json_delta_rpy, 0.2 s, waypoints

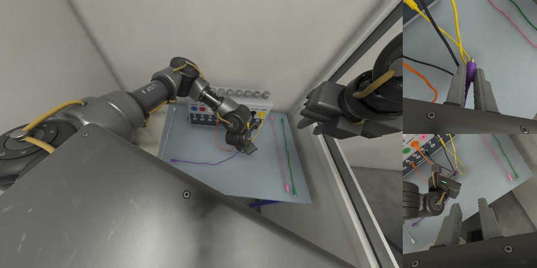R 388 -109 1352, 34 0 -94, 0 -100 0, 25. L 494 -36 1004, 46 -32 -83, -56 -83 1, 12. Base. Head 28 58. Camera 111 32 1609, 46 25 -85, 47 -88 0

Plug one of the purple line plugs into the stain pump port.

{"right": {"position": {"x": -0.2, "y": 0.0, "z": 0.1}}, "left": {"position": {"x": 21.1, "y": 49.8, "z": 29.9}, "rotation": {"roll": 0.5, "pitch": 0.2, "yaw": 12.0}, "grip": 0.00}, "head": {"pan": 0.0, "tilt": -0.2}}
